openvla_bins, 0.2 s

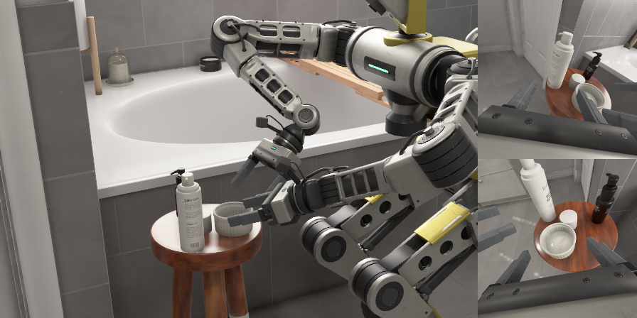R 26 71 1595, -62 77 -13, -53 -28 80, 110. L 7 108 1452, -86 24 44, 35 -35 87, 78. Camera 1227, -4 -93 -36

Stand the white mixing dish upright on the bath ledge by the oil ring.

128 128 128 128 128 128 254 128 128 128 128 128 128 180
